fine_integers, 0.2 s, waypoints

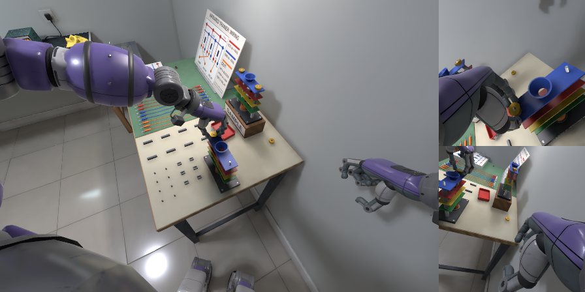R 327 -248 203, -7 16 -98, 91 42 0, 30, tips 16 16 107, 16 78 108, 6 44 74, -10 40 66. L 437 138 168, 0 1 -100, -57 82 1, 24, tips 14 -27 124, 23 -66 125, 6 -67 126, -11 -42 57. Base. Camera 92 19 606, 56 16 -82, 27 -96 0
32749,-24758,20290,-16062,-25258,-1469,2981,1583,1600,10734,1586,7799,10773,605,4363,7423,-1012,4049,6611,43687,13760,16789,-9310,29965,158,2448,1374,-2702,12361,2343,-6623,12536,572,-6675,12555,-1074,-4222,5692,0,0,0

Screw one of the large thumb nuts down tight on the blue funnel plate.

32720,-24750,20227,-16061,-25248,-1456,3018,1523,1578,10687,1570,7809,10775,606,4371,7423,-1012,4049,6621,43614,13637,16789,-13396,28390,166,2629,1474,-2602,12461,2345,-6724,12564,572,-6763,12503,-974,-4122,6192,-8,5,0
